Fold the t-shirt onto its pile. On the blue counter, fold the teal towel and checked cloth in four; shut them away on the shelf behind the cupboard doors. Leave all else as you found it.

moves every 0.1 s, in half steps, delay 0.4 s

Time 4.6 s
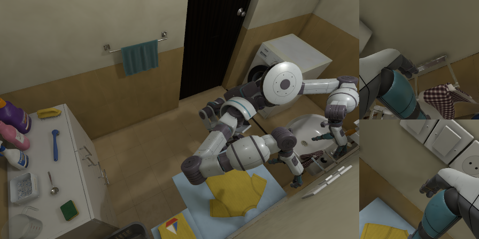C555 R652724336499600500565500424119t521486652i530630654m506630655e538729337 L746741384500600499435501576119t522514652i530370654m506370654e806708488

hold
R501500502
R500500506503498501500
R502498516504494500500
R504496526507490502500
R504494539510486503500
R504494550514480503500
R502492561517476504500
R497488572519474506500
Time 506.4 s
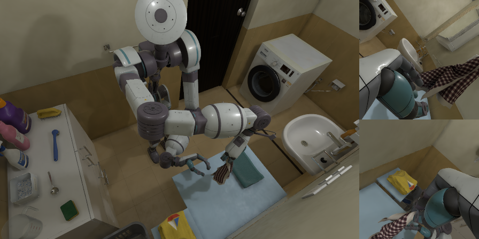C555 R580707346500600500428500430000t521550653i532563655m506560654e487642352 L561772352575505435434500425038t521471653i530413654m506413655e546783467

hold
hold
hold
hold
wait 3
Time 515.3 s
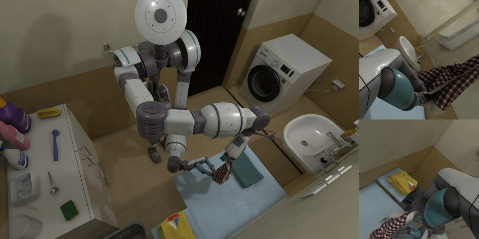C555 R579707346500600500430500429000t521550653i532563655m506560654e486641353 L574770347575502433433499425000t520453654i531438655m506441654e523786472

R487502501500488500500 L508500514493534481500
R490502502502488499500 L510500515495534481500
R492500501502488499500 L511498517497534480500
R490502502500488500500 L510498515499534479500e577488563
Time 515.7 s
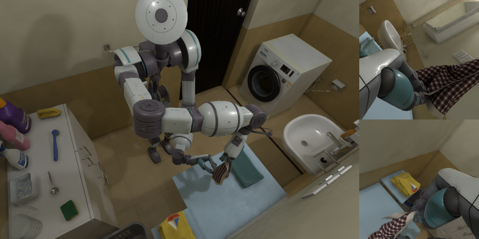C555 R578707346500600499436500423000t521550653i532563655m506560654e483638352 L576769350557488419418500443000t520452654i531438655m506441654e542790486

R487502501500488500500 L509498514500534478500
R487502501500488500500 L509496514502536478500
R485502501500488500500 L511494513504536477500
R485504501500488500500 L511496513507534478500
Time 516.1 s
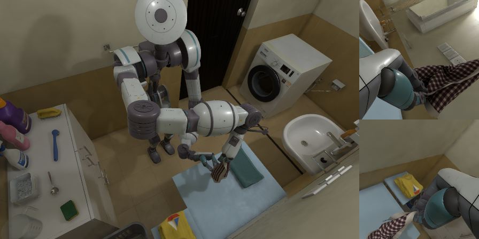C555 R575707347500600500443500418000t521550653i532563655m506560654e479638350 L576768352534478408407511464000t520452654i531438655m506441654e558789499

R485506501500488500500 L511496513507534478500
R485504499500488500500 L511492511509534477500
R484504502503488501500 L511492511510532477500
R481506501502488499500 L511492511513532478500
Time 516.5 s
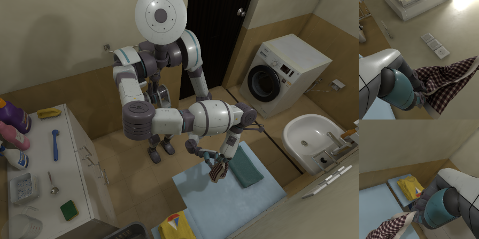C555 R573707347500600500451500413000t521550653i532563655m506560654e475638349 L577767355507477403404525487000t520452654i531438655m506441654e575784510

R479506501500488500500 L511492511513532478500e586434525
R479506501500488500500 L508488510513532478500e584430519
R479506501500488500500 L509486512515530477500e577430518
R477510502500488500500 L505486513517528478500e569432519
